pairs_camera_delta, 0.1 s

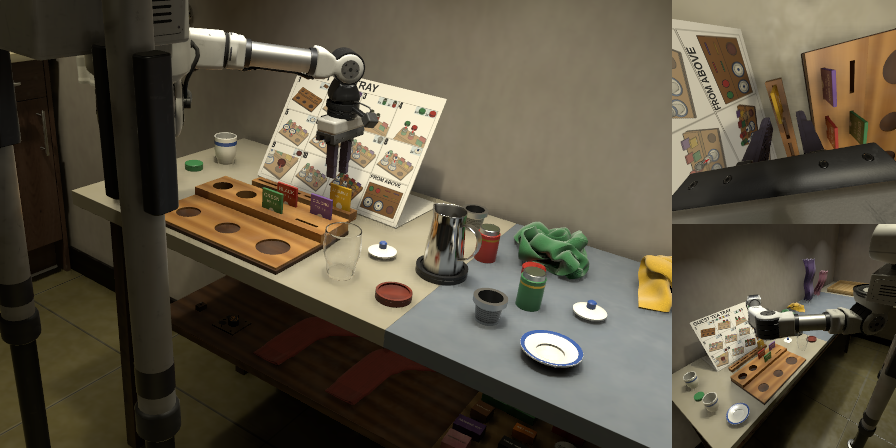R 3 -117 1442, -8 91 41, -58 29 -76, 34. Base. Camera 611, 7 -90 -42

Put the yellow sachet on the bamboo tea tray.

position x=+9 y=+6 z=+8 rotation rx=+0.4 ry=+0.1 rz=-0.2
